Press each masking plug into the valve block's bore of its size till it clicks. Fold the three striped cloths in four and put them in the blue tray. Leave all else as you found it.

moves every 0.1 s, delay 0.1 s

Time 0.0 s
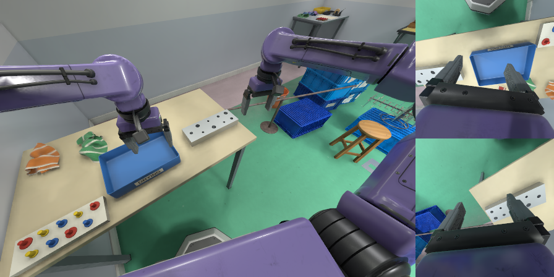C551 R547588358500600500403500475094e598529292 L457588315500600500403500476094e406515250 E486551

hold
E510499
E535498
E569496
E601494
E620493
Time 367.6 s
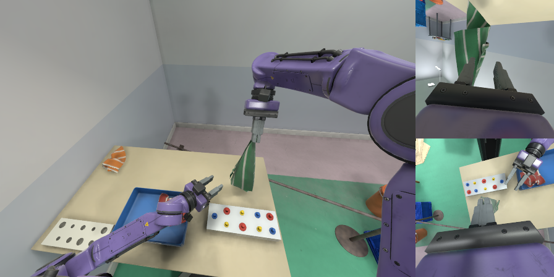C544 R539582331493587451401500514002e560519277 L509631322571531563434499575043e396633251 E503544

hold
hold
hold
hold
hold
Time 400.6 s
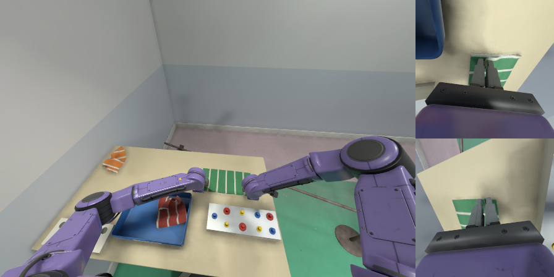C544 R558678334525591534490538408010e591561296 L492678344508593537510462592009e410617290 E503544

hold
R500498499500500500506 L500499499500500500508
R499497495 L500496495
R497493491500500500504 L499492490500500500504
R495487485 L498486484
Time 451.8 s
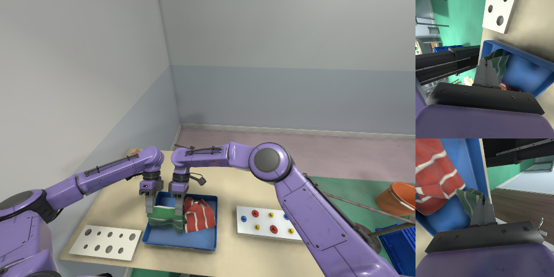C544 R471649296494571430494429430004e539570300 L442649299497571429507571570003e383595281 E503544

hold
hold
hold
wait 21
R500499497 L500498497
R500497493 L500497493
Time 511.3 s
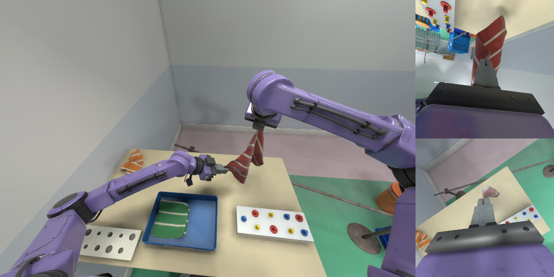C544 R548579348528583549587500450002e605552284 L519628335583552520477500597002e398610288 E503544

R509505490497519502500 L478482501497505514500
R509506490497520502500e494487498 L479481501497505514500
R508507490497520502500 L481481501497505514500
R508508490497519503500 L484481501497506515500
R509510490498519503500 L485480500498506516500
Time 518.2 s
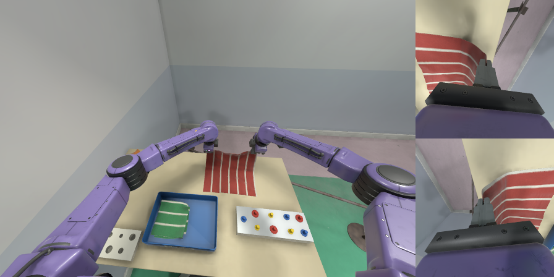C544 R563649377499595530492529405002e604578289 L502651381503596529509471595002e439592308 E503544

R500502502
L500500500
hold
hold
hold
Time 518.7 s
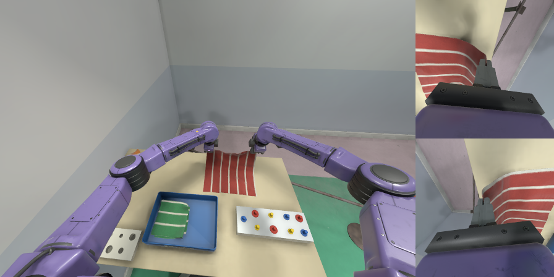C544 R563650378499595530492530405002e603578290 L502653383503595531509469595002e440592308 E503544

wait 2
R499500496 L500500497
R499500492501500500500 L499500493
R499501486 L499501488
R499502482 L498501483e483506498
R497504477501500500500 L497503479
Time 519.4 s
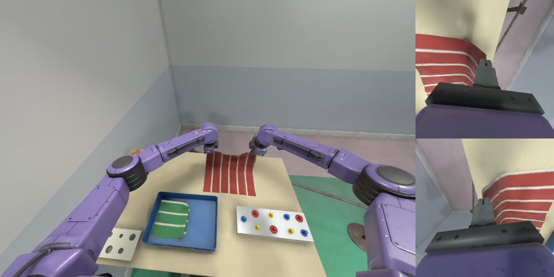C544 R563651375499595531492531405002e605578289 L502653380503595531509469595002e438592308 E503544

R498506473 L497505476501500500500
R497508471e515501487 L497506474
R497509471501500500500e514502487 L497508473501500500500
R497511472e513504487 L497510474
R497513473e512504487 L497512475501500500500
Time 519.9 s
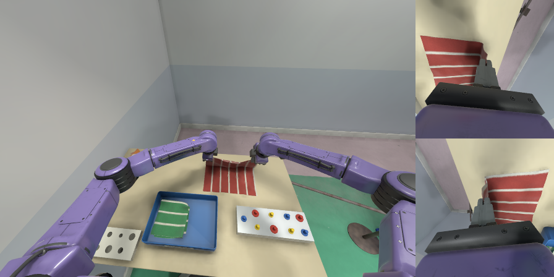C544 R562653363499594533492533406002e612577283 L501654369503595533508467594002e429594307 E503544

R498516474 L498515476e488508495
R497517475501500500500 L498515477e488509495
R498519476 L497517477e489510495
R498518477 L497516478501500499500e489508495
R498518477501500500500 L497517478e491508495
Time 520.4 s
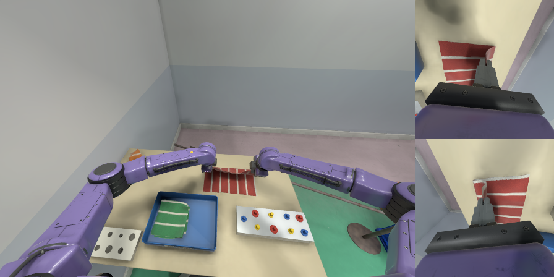C544 R561661352499594534492534406002e617580277 L500662358503594533509466594002e423598305 E503544

R497519476 L498518478501500500500e491509494
R497519476501500499500 L498517478501500500500
R497519477501500499500 L498518478
R498520478 L497518479501500500500
R498520479501500500500 L497519480
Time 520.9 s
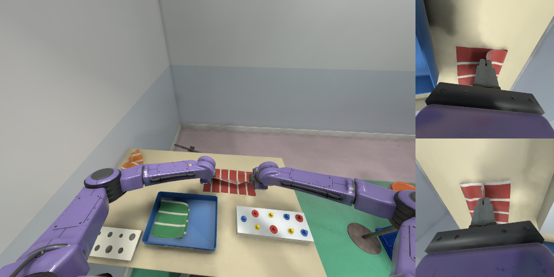C544 R559669341500594535492535407002e619583274 L499670348504594535508465593002e419602303 E503544

R498519481 L498518482
R499517484 L499516485e497510495
R499513488 L499512489
R499510491 L499509492
R499505495 L499505495
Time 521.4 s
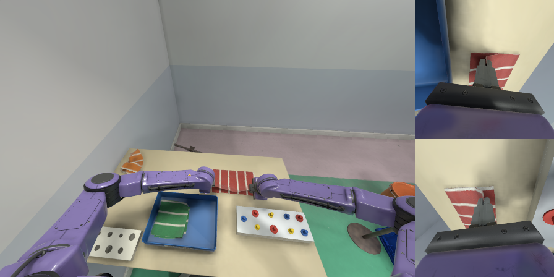C544 R559677333500593536492536407002e620586272 L498677341503594535508465593002e417605301 E503544

hold
hold
R500500500
hold
R500500500500500500517 L500500500501500500517
hold
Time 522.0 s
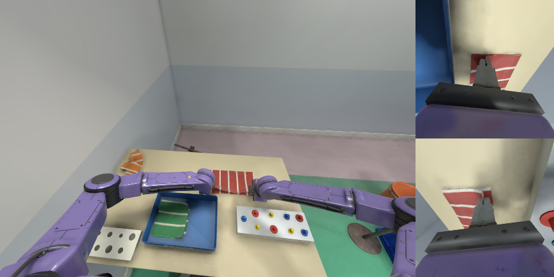C544 R558678332500593536492535407005e620586272 L498678340503594535508465593002e417606300 E503544

R500499499500500500503 L500499499500500500518
R500496496 L500496496
R500492492 L499492493
R500486488 L499486488
R499480486501500500505 L498480486500500500504
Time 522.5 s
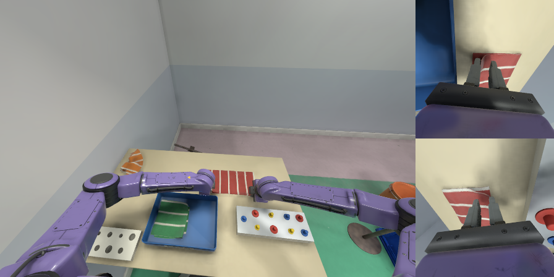C544 R558676331500593535492535407022e621586271 L498676339503594535508465593022e416605300 E503544

R500473487 L498474486e492492500
R500470489500500500510 L499470489500500500510e493490501
R500471493 L500470493e495490502
R500476496 L500475497
R500485499 L500485499
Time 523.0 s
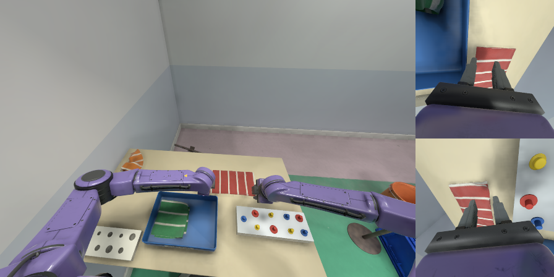C544 R558664326500593536492536407037e625581266 L497664334504593536508464593036e413601301 E503544

L500493500
hold
R500500500
hold
R500500500500500500540 L500500500500500500540
R500499502499498500540 L501500500500498499540
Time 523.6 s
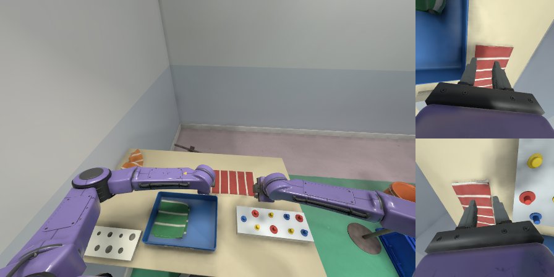C544 R558662326500593536492536407037e625580265 L497661334503593535508464593036e413599302 E503544

R499499505499496499523 L501500500499495499539
R498498509498492498500 L503500500497492498500
R497498513497489497500 L504500500496489497500
R495498516496486496500 L505499500496486496500
R494498518495484495500e490499517 L506499500495483496500e509503502
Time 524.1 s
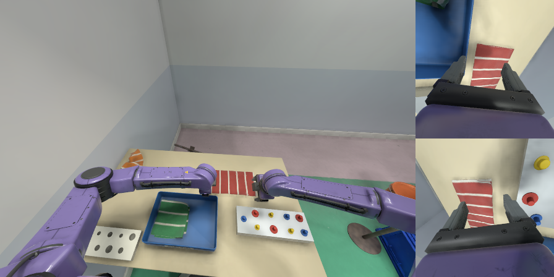C544 R558661328499594534501534406080e624579267 L498661334503594533499467594080e414599302 E503544

R493498519495482495500 L508499500495482496500
R493498520495482495500 L509501500494482496500
R493499519496482495500 L509500500495482495500
R492499519496482495500 L510500500495482495500
R492499518495482495500 L510500500495482495500e511502502
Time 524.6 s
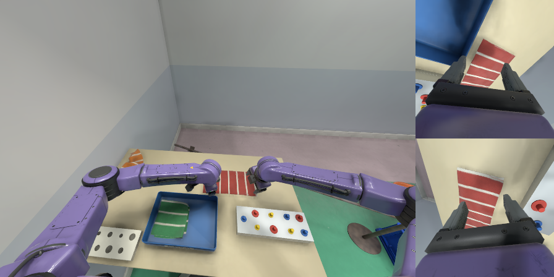C544 R555661337498597526529525408080e618578275 L501661334501597526471476593080e419599304 E503544

R491499517495482495500 L511500499494482495500e512504502
R491499517495482495500 L511500499494482495500e511503502
R491500516496482495500 L512500500494482496500e512502502
R490500516496481495500 L513500500495482496500
R489501516496481496500 L514500500496481497500
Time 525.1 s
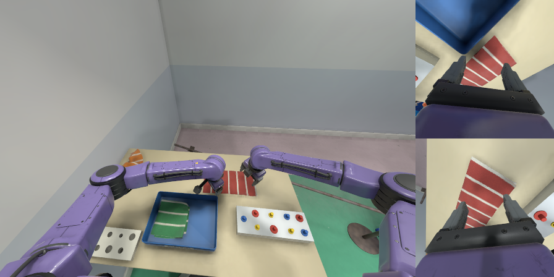C544 R551660345500598518556515418080e611578284 L507661333502598517444487582080e424600305 E503544

R486501517496481497500e481506515 L516501500497481497500
R484502517496481499500 L518501501497481498500
R482503518497481499500 L520503501497481498500e523502502
R481504518497481499500 L521504502497481499500e525502501
R480505518497481499500 L523505501497481499500e526503500
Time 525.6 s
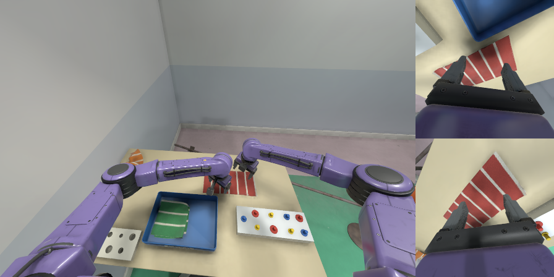C544 R545661353500599511578507438080e602580291 L514662334501599512422493562080e432600306 E503544

R479507517497481499500 L523505501497481499500e527502499
R480509516497481499500 L522507501498481499500
R482510515497481499500 L521508501498481498500
R484511512497481499500 L518510501498481498500
R486512511497481499500 L516511501497481498500
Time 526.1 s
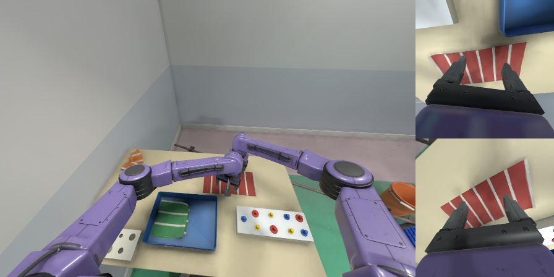C544 R536665360499600505593503464080e589585297 L524665334500600508407497536080e444601305 E503544

R489514507497481499500 L512513500497481499500e516506495
R493516505497482499500 L508515500497482499500e512507495
R496523502498488499500 L504522499498488499500e508511494
R499529501 L502528500e506512493
R500529500 L500528499e505513493
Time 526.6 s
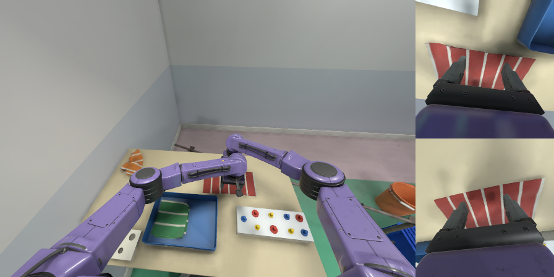C544 R531672364500600500600500492080e579590300 L529671335500600503400500508080e452603304 E503544

R500522500 L500522500
R500512500 L500513500
hold
R500501500
hold
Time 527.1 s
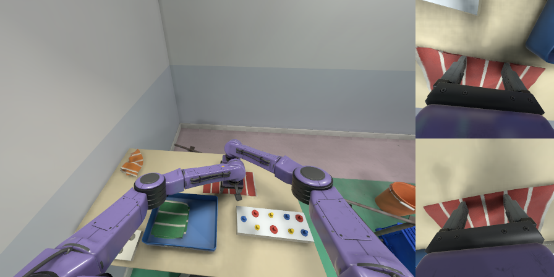C544 R531681364500600500600500492080e575595299 L529681334500600503400500508080e454607301 E503544

hold
R500501500 L500500500
R500502500 L500502500
R500504500 L500503500
R500504500 L500504500
R500504500 L500504500
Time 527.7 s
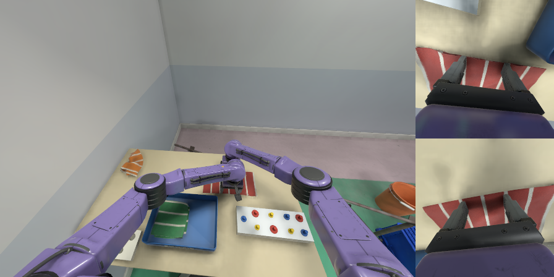C544 R531681364500600500600500492080e575595299 L530681335501600503400500508080e454607301 E503544

R500504500 L500505500
R500505500 L500504500
R500505500 L500505500
R500506500 L500505500
hold
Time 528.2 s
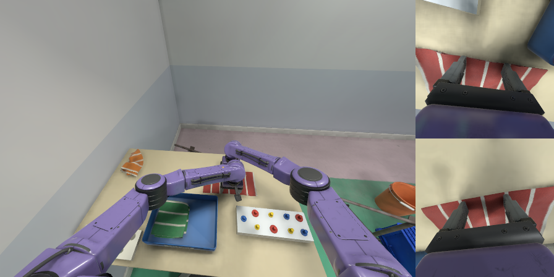C544 R531683365500600500600500492080e574596300 L530682335500600503400500508080e455607302 E503544

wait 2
R500505500
R500505500500499500490 L500504500500499500490
R500504500500499500490 L500504500500499500490
hold
R501505500
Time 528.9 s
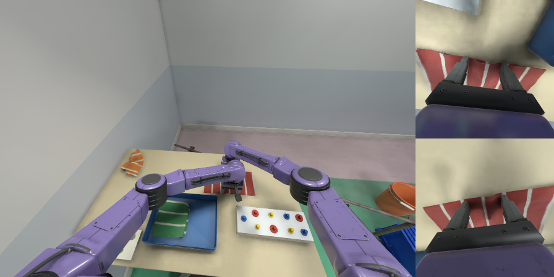C544 R531683365500600500600500493070e574596300 L530682335500600504400500507070e455607302 E503544

R501505500499500500493 L499504500499500500493
hold
R501504500
L499505501500500500500
R501504500500500500492 L499504501500500500492
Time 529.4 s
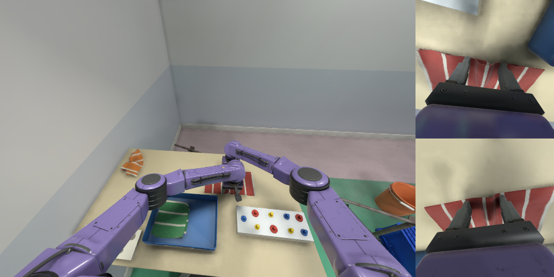C544 R531683364500600500600500493063e574596300 L530682335500600503400500507063e455607302 E503544

R500505500
hold
hold
R500504500500500500492 L500505501500500500492
hold
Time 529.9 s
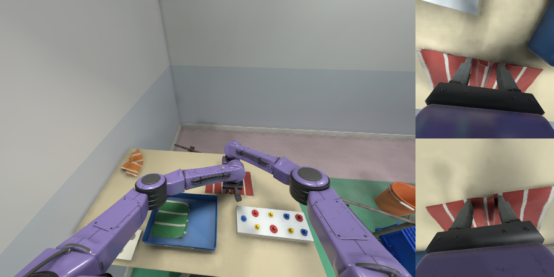C544 R531683365500600500600500493048e574596300 L530682335500600504400500508047e454607302 E503544

R501505500 L500504500
hold
R501505500499500500492 L499504501499500500492
hold
hold
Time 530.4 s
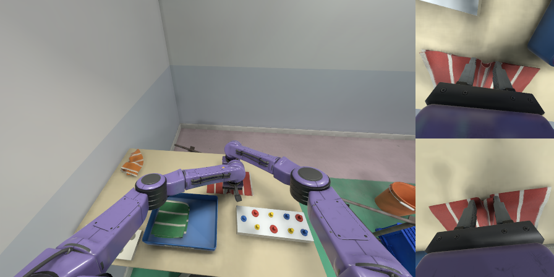C544 R531683365500600500600500493040e574596300 L530682335500600503400500508039e455607302 E503544

R500504500
R500504500500500500492 L499505501500500500492
R500505500
hold
L500504501
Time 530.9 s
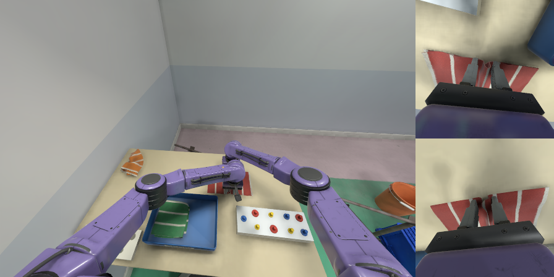C544 R531683365500600500600500493032e574596300 L530682335501600503400500508032e454607302 E503544

R501505500500500500490 L500504501500499500492
R501504500500500500490
hold
R501505500
R501505500499500500493 L499505500500500500491
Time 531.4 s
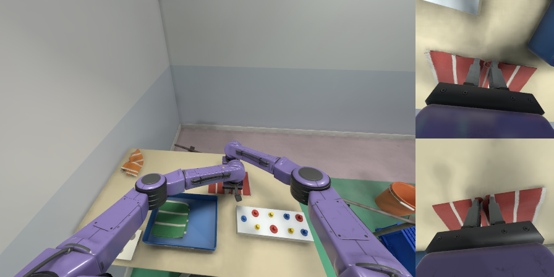C544 R531683364500600500600500493022e575596300 L530682335501600504400500507024e455607302 E503544

hold
hold
L499504501
R500504501500500500493 L499504501499500500493
L499505501
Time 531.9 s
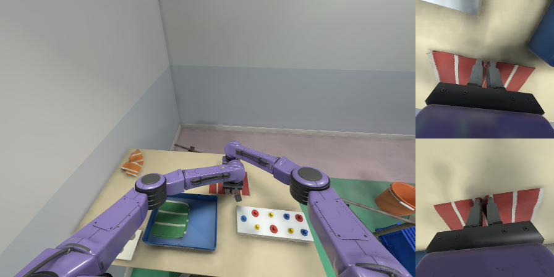C544 R531683364500600500600500493010e574596300 L530682335501600504400501507008e454607302 E503544

R500505501
L499505501500500501500
R501505500500500500495
R501504500500500500495 L500504501
hold
R500505501
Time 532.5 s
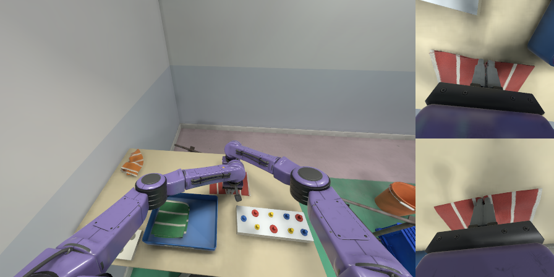C544 R531683364500600500600500493004e574596300 L530682335500600504400500508008e455607302 E503544

L499505500500500500495
hold
L499504501
hold
R500504500 L499505500
hold
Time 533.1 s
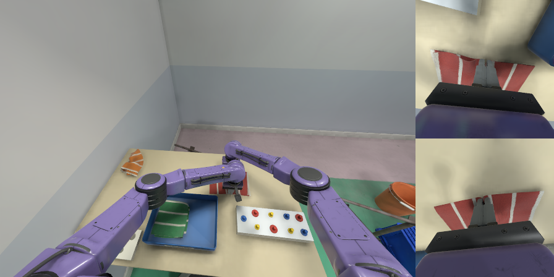C544 R531683365500600500600500493004e574596300 L530682335500600504400500508004e454607302 E503544

hold
hold
R500505501 L499504500
hold
hold
R500504501
hold
L499505501
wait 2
R500505501 L499504500
hold
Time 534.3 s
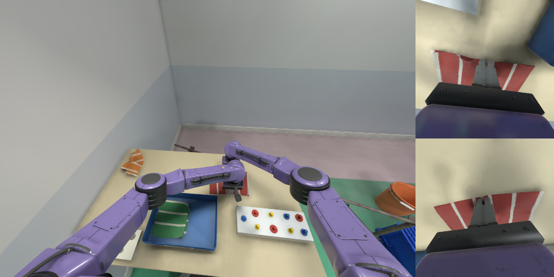C544 R531683364500600500600500493004e574596300 L530682335501600504400500508004e454607302 E503544

hold
L499505501
R500504501
hold
L499504500
hold
R500505501
hold
R500504500
L500505501
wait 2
R501505501 L499504500
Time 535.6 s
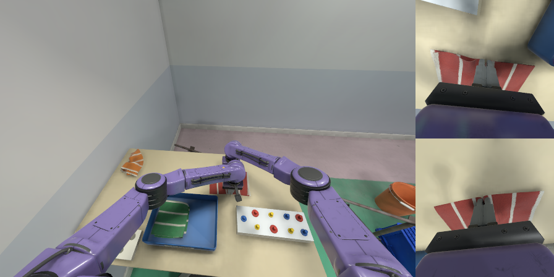C544 R531683364500600500600500493004e574596300 L530682335500600504400500508004e455607302 E503544

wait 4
R500504501
hold
hold
R500505501
hold
hold
R501504501
L499505501
hold
hold
R500505501 L499504500
hold
hold
R500500501 L499500501
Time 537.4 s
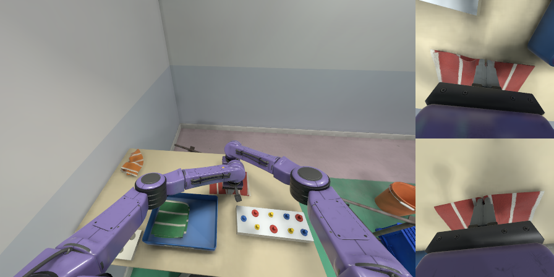C544 R531683364500600500600500493004e574596300 L530682335501600504400500508004e454607302 E503544

R500495500 L499494500
R500486500 L499486501
R500477500 L499478500499499500500
R499469499 L499471499e493489506
R499465498500501500500 L497466499e492488507
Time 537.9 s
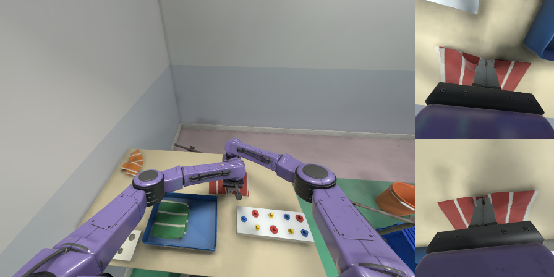C544 R531677364500600500600500493004e576592300 L529677334500600503400500507004e453604303 E503544

R499463498500503500500 L496464499499502500500e490486507
R499463498499505500500 L495463499499505500500e490484508
R499463497499507499500 L494464498500507500500e489483508
R499464497499508499500 L493464498500508501500e488485506
R499464496500508500500 L491464497500508501500
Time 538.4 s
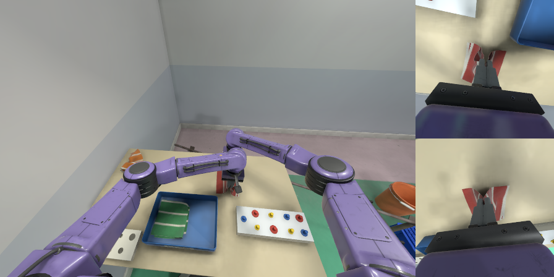C544 R531660363500600500599500486004e581583300 L527660334501600503401500513004e448598306 E503544

R499466495500509500500e508483499 L489465497499509500500
R499470493500512499500 L487470496499512499500
R498476492499515499500 L486476496499515499500
R497480490498517498500 L483481495499517499500
R496482488498517498500 L482482495498517498500e478499500
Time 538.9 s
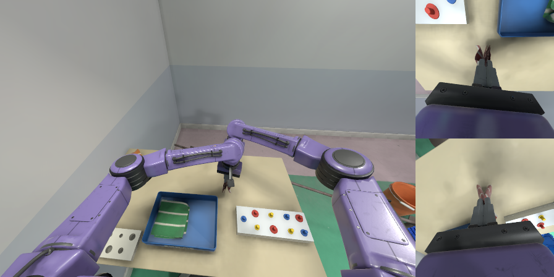C544 R530647360501600500595499468004e585575300 L522646332502600502405501531004e440591309 E503544

R495484486498517498500 L480483494498517498500
R494485484498517498500 L479484493498517498500
R494486483498517498500 L478486492499518498500
R493486481498518498500e500487499 L478487492498518498500
R492488480498518498500e501488498 L477488492498517498500
